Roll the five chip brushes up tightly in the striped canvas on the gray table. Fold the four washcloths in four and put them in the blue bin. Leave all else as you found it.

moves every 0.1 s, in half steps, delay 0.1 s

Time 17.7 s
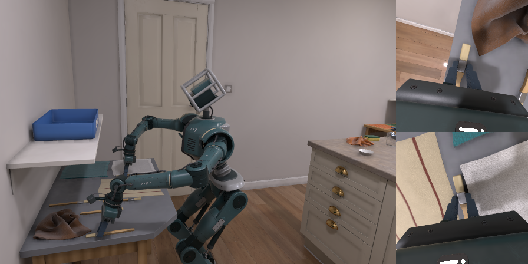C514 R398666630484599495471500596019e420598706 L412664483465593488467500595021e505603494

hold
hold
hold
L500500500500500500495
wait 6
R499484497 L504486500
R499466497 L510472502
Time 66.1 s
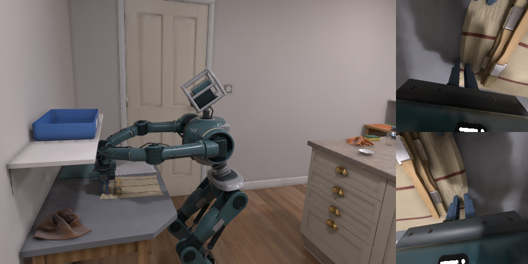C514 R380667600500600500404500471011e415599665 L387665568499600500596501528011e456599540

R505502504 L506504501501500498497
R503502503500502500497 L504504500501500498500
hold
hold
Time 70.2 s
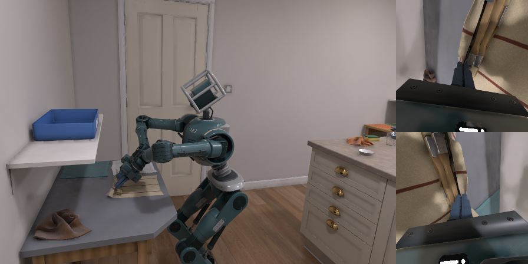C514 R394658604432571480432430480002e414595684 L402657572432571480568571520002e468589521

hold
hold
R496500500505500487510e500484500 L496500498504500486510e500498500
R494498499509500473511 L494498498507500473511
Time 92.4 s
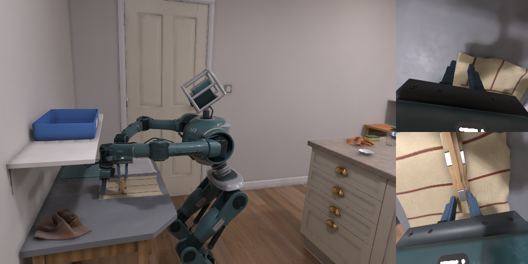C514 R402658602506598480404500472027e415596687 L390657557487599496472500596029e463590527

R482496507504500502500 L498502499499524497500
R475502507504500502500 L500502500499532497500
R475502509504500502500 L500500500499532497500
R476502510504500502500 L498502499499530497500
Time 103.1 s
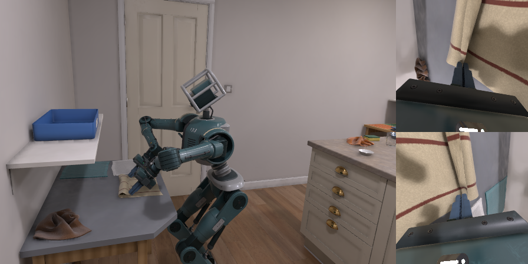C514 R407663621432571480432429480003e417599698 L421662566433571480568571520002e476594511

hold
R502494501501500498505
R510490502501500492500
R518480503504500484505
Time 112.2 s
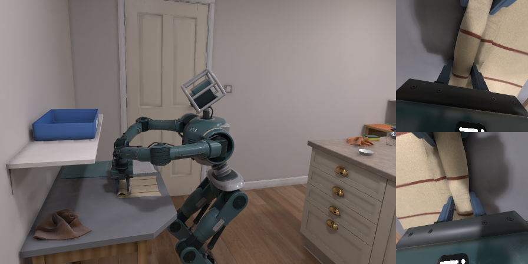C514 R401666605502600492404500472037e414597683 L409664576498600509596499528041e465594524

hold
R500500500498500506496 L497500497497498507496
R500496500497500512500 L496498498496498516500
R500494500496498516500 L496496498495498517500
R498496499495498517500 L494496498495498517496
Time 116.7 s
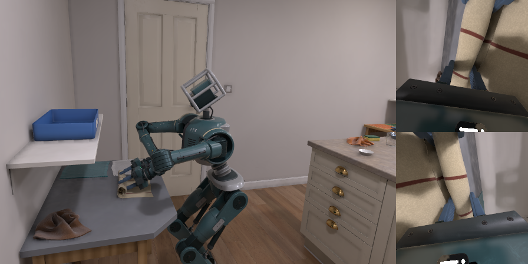C514 R400658605416542466460409488034e415604685 L407657575411542483541591512035e468599520

hold
hold
hold
hold
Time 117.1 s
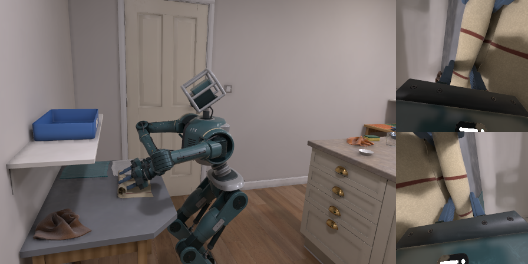C514 R399658605416542466460409488034e415604685 L407657575411542483541590512035e468599520

hold
hold
hold
hold
hold
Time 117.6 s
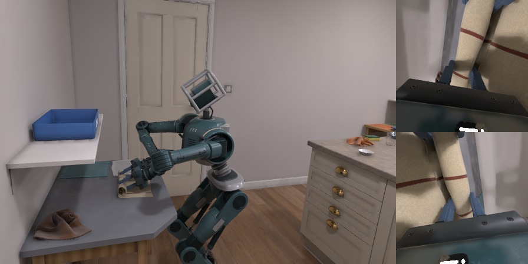C514 R399658605416542466460409488034e415604685 L407657575411542483541590512035e468599520

hold
hold
hold
hold
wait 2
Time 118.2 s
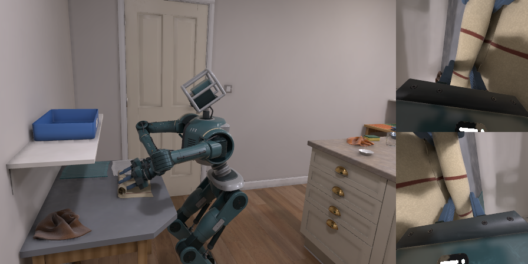C514 R399658605416542466460409488034e415604685 L407657575411542483541590512035e468599520

R502500501501500498510
hold
hold
R500500500500500500497
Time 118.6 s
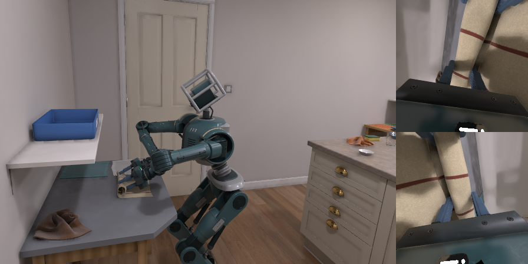C514 R400659605416542466459410488044e415604685 L407657575411542483540591512035e468599520

R500500500500500500505
R509494504503500493505
R523486508506500481505
R525484506507498473500 L499500502500500500496
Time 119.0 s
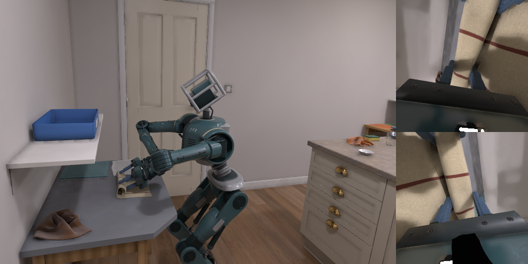C514 R401658605418546467455411487050e415604686 L407657575411542483540591512035e468599520

R514490504508498471503
R502494501509500473500 L500500500
R498494499509500473500
R501494498507500473500
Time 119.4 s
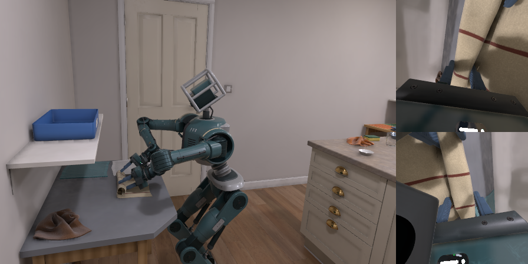C514 R404656606428562470440422482053e415598689 L407657575411542483540591512034e468599520

R502496501507500473500
R500498500510500472500
R496500498511500470503
R496502498509500469500e501480498
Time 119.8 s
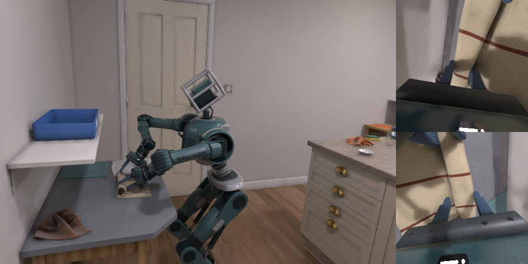C514 R404655606444579475424439477053e415594691 L407657575411542483540591512034e468599520

R496504498509500469500
R496502498509498469500
R496504498510498467500
R496502498510500467500
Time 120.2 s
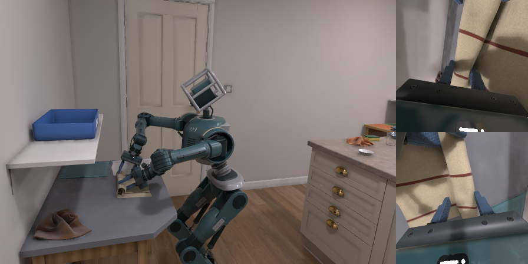C514 R403656606465591481412460473056e415591690 L407657575411542483540591512034e468599520

R498502499510500467500
R498500499509500469500
R498500499509500469500
R498502499510500467500
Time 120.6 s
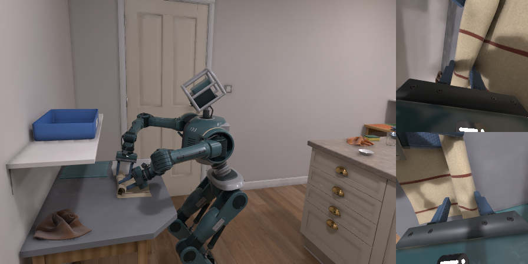C514 R402656605487598487405484472057e415591688 L407657575411542483541591512034e468599520

R498502499510500467500
R496500498510500467500
R496500498510500467497
R500506500510500472497
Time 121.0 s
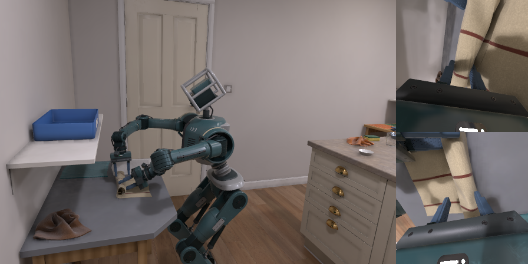C514 R401656605512599494405510472057e414593682 L407657575411542483541590511035e468599520

R504510502508500475500
R506514502508500477500
R504516502507500479500
R504516502507500479500
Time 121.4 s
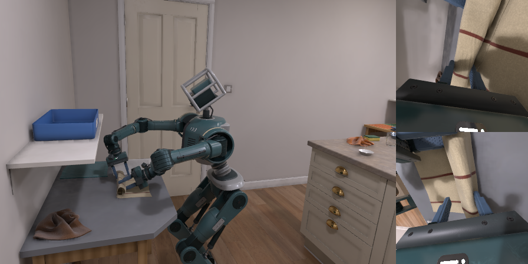C514 R402658605530595500408529473054e414597676 L407657575411542483540591512034e468599520

R504516502505500478500
R504512502505500483500
hold
hold
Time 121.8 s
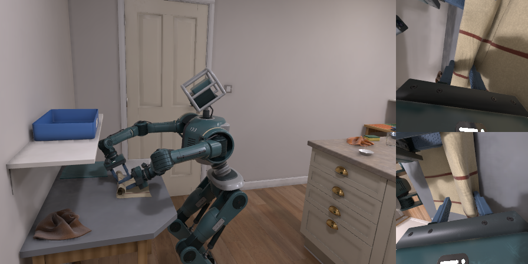C514 R403661606543590504413543474054e414601670 L407657575411542483541591512034e468599520

hold
R498500499499500502497
R496504498e499494497
R496506498500500500500
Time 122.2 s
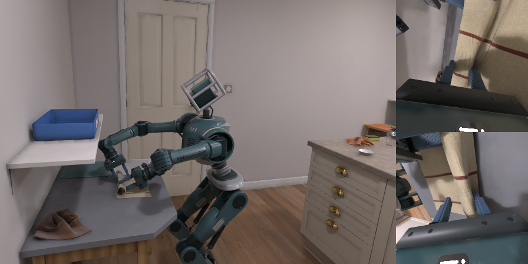C514 R403661606543590504413542474051e414601670 L407657575411542483540591512034e468599520

R496504498
hold
hold
R502502501500500500497
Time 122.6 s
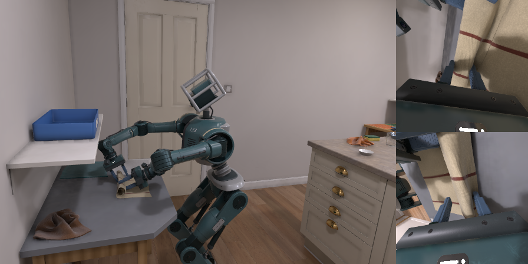C514 R402661605543590504413542474051e414601669 L407657575411542483541591512034e468599520

hold
R499502502500500500497
R500500500
R500500500500500500497
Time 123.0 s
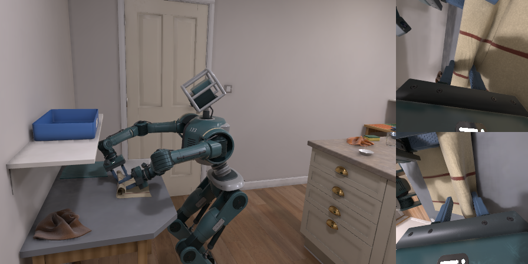C514 R402662606543590504413542474044e414601669 L407657575411542483541591512034e468599520

hold
R500500500500500500497
hold
R502500501500500500497
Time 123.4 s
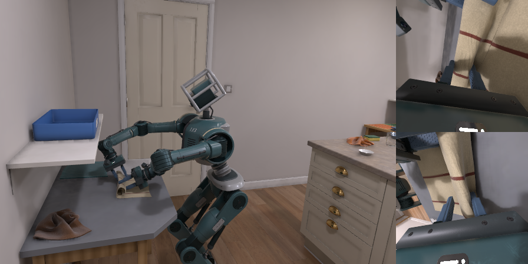C514 R402662606543590504413542474039e414601669 L407657575411542483541591512034e468599520

hold
R500500500500500500497
hold
R500500500500500500497
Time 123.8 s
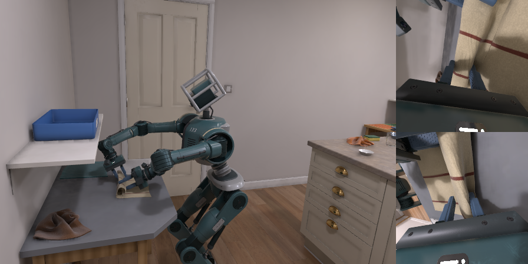C514 R402662606543590504413542474033e414601669 L407657575411542483541591512034e468599520

hold
R500500500500500500497
hold
R500500500500500500497
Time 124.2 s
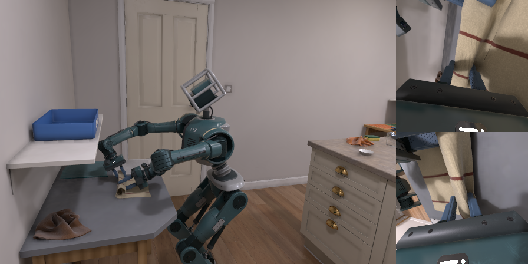C514 R402662606543590504413542474027e414601669 L407657575411542483540591512034e468599520

hold
hold
R502500501500500500497
hold
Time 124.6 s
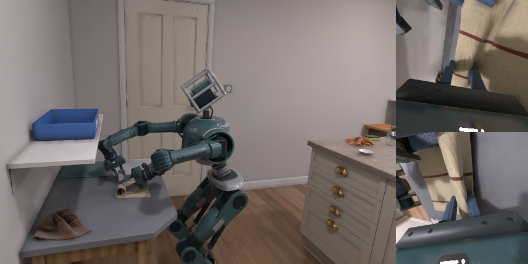C514 R402662606543590504413542474022e414601669 L407657575411542483540591512034e468599520

R500500500500500500497
L500500500500500500506
R501500498500498500497
hold
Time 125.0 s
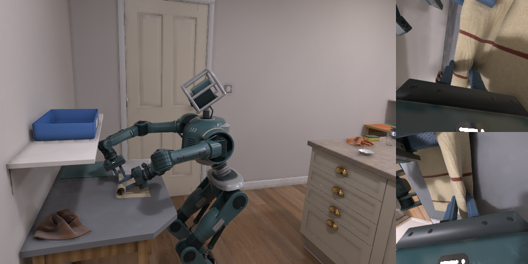C514 R403662606543590504413543474019e414601669 L407657575411542483540591512034e468599520

hold
hold
R500500500500500500497
hold
R500500500499500502500
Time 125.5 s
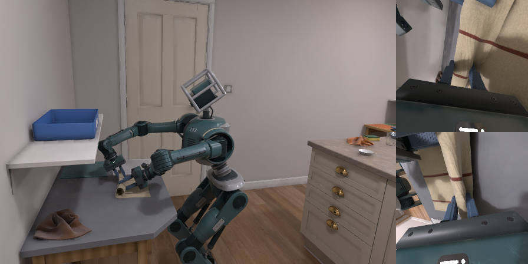C514 R403662606543590504413543474019e414601669 L407657575411542482540591512034e468599520

R500498500499500502497
hold
R501498498
R501498498
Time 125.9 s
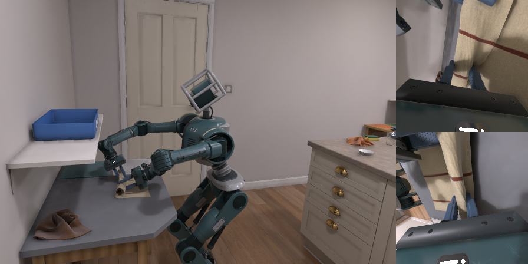C514 R403661606543590504413543475019e414601669 L407657575411542483540591512034e468599520

hold
hold
hold
hold
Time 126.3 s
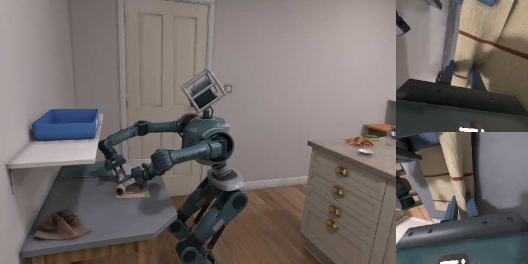C514 R403661606543590504413543475019e414601670 L407657575411542483540591512034e468599520

hold
hold
hold
hold
hold
hold
hold
hold
hold
R498500499
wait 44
R498500499498500504509
R500500500498500506526
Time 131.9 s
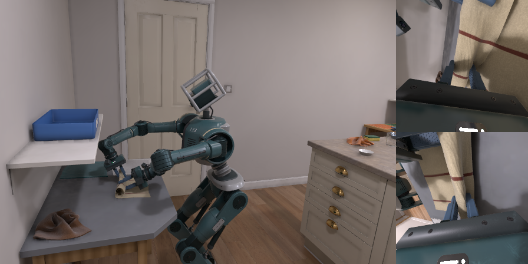C514 R403661606543590504413542475020e414601670 L407657575411542483540591512034e468599520

R502500501497498507500
R500500500496500509522
R498502499495500517500
R498504499492500525515
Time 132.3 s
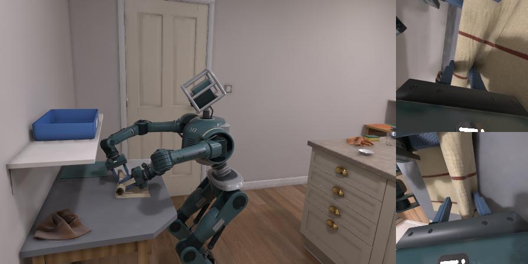C514 R403661606538592502411537474051e414600672 L407657575411542483540591512034e468599520

R497504501491500531500
R496504500491500531500
R498508499492500525500e501486529
R498512499494500519500
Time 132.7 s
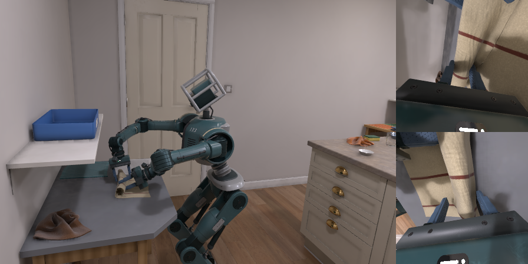C514 R402662606516599496405514472066e414598679 L407657575411542483540591512034e468599520

R498514499495502517500
R498514499495500517500 L500500500501500498500
R498508499 L496502498503500488500e502482496
R496502498498500504497 L494504498505500478500
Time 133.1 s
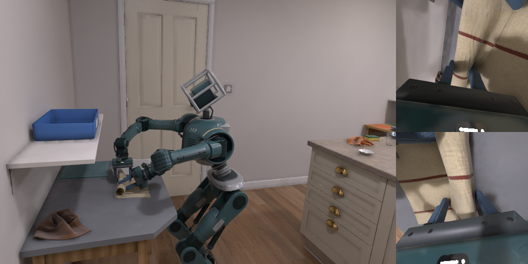C514 R402665605504600492404502471066e414596683 L407657575411543483541590512034e468599520

R494502498 L494506498507500473500
R494502499 L494508498508500471500
R494500499 L494506498508500471500
R494500498 L496506498508500471500
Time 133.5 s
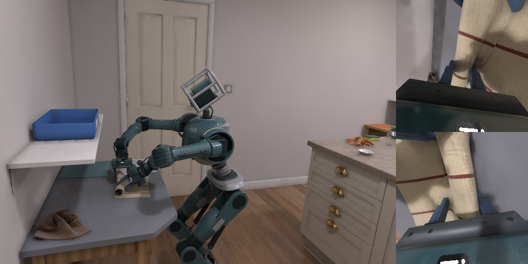C514 R401665605502600492404500471063e414596683 L405658575422561486559579517034e469594519

R494500498500500500497 L496506498510500472500
R494500498 L494504499510500472500e502474501
R493500497 L493506497508500471500
R490500498500500500497 L493506497508500471500
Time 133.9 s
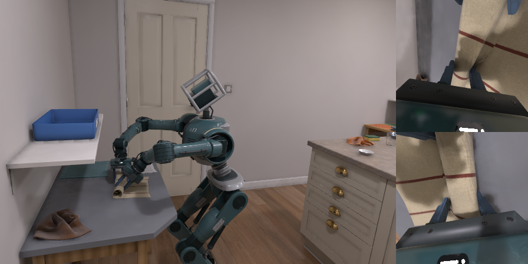C514 R400665605502600492404500471060e414597682 L404660574437577490574564522034e470589518

R488500497 L493508497509500469500
R489500495500500500497 L492508499509500469500
R489500495 L494508499508500471500
R490500498 L494506498508498471500
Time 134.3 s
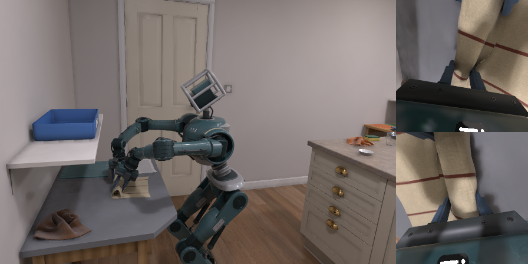C514 R397665604503600492404500472054e414597681 L402661574455589496586544525034e469587520

R488500497 L493508497509498469500
R486500496500500500497 L491510496509500469500
R487500495 L490510498508500471500
R489500495500500500497 L491512496508498471500
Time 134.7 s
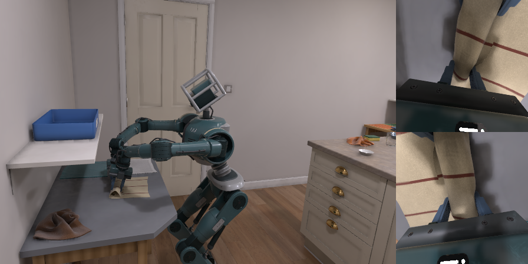C514 R395665603503600492404500472052e414597680 L401662573476597502593523527034e466588523

R489500495 L491514496508498475500e484514523
R489500495 L491514496506498481507
R489500495 L493516495503498484500
R488500497 L493516495503498484500
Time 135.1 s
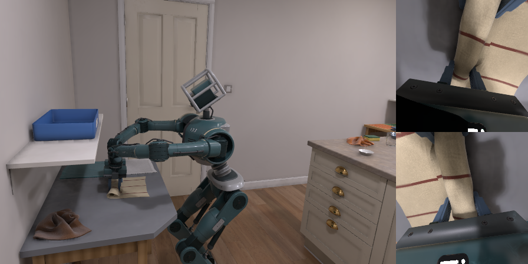C514 R392665602503600492404500472049e414598678 L399662573492599507596506528034e463591527

hold
hold
hold
hold
hold
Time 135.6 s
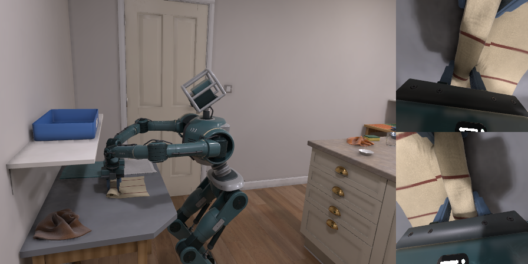C514 R391665602503600492404500472049e414598677 L398663573497600508596501528034e461593530

L503506497499500497510
L503500499499500497514
L500498500
R500500500 L498494499
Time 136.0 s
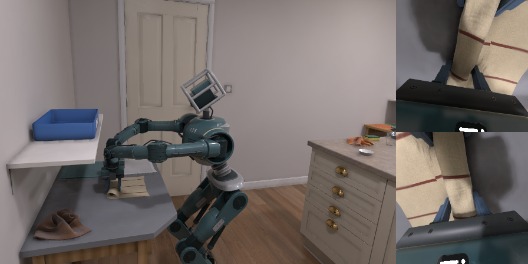C514 R391665602503600492404500472049e414598677 L398663573498600508596500528048e461593530

hold
L501500498500500500508
hold
L500500500
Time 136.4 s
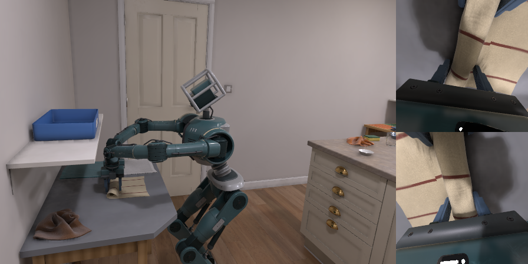C514 R391665602503600492404500472049e414598677 L398662572498600508596500528056e461592530

hold
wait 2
L500504500
R498500499 L498508499
L498510499
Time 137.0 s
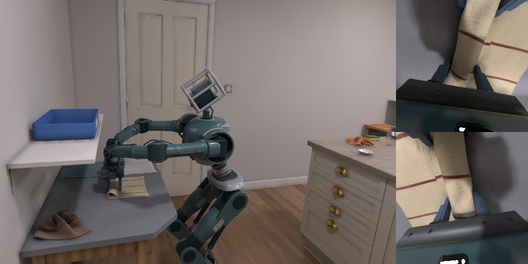C514 R391665602503600492404500472049e414598677 L398663572498600508596500528056e461593530

L498508499
R500502500
hold
R500500500500500500496 L500500500500500500496
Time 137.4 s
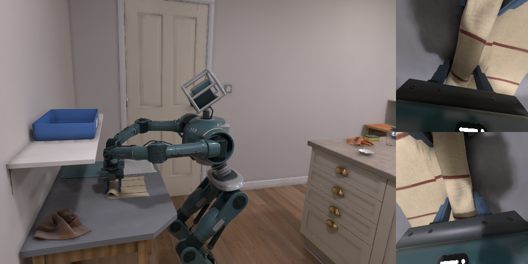C514 R391666602503600492404500472049e414598677 L397664572498600508596500528056e461594531

hold
hold
R498500499
R498500499500500500496 L500500500500500500496
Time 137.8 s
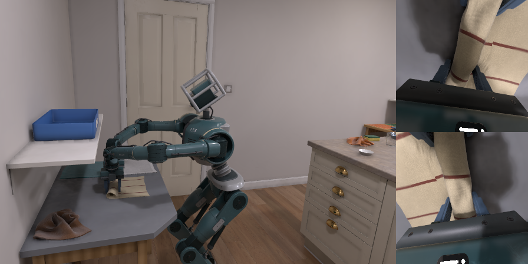C514 R391666602503600492404500472045e414598677 L397664572498600508596500528052e461594531

hold
R500500500500500500497 L500500500500500500496
hold
hold
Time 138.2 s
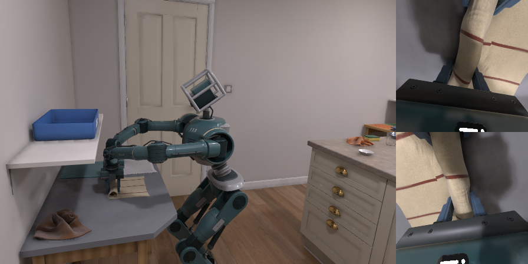C514 R391666602503600492404500472038e414598677 L397664572498600508596500528044e461594531

hold
L500500500500500500496
hold
R500500500500500500497 L502500501500500500497
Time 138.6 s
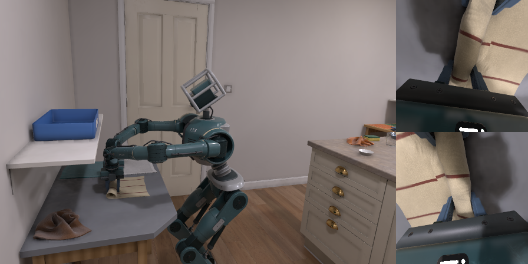C514 R391666602503600492404500472038e414598677 L397664572498600508596500528040e461594531

hold
L500500500
hold
R500500500500500500496 L500500500500500500496
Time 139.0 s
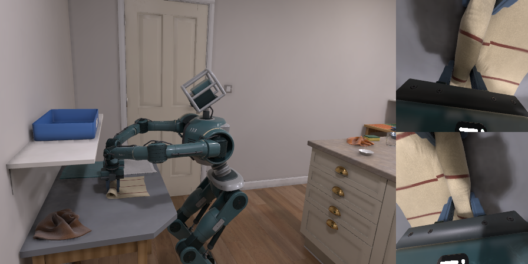C514 R391666602503600492404500472035e414598677 L397664572498600508596500528037e461594530

hold
hold
hold
hold
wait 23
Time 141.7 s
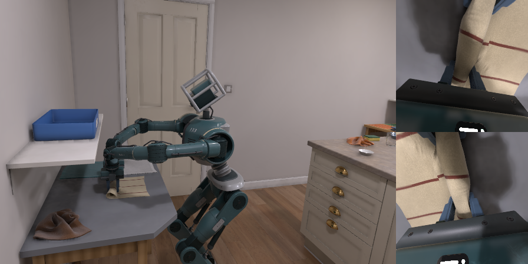C514 R391666602503600492404500472031e414598677 L398664572498600508596500528033e461594530

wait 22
R500500500500500500496 L500500500500500500496
hold
R500500500500500500497 L500500500500500500497
hold
R500502500
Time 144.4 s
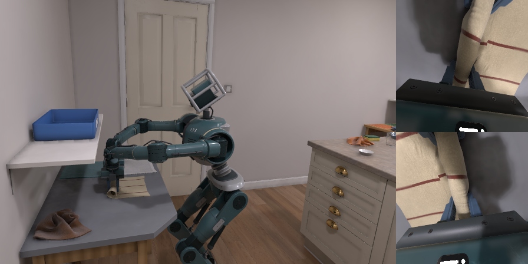C514 R390665602502600492404500472027e414598677 L398664572498600508596500528030e461593530

hold
hold
hold
hold
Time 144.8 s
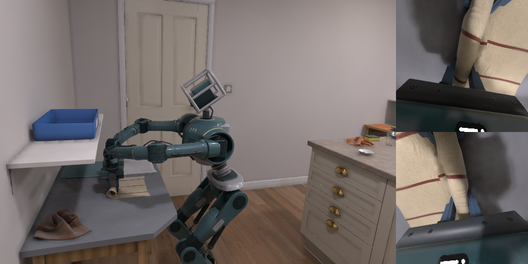C514 R390666602502600492404500472027e414598677 L397664572498600508596500528030e461593530

hold
hold
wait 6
R504500500500498500497 L502502501500500500497
hold
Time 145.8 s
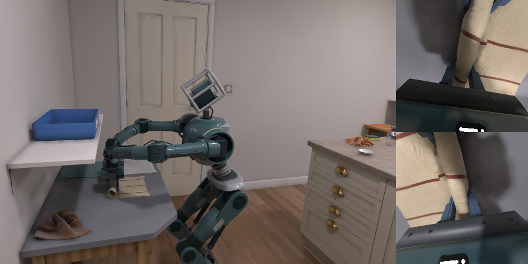C514 R390666602502600492404500472027e414598677 L397664572498600508596500528030e461593530

hold
L500502500502498501500
R500502500
hold
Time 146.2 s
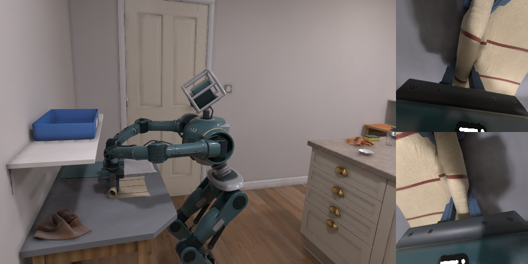C514 R390666602502600492404500472027e414598677 L398664572498600508596500528030e461593530

hold
hold
hold
hold
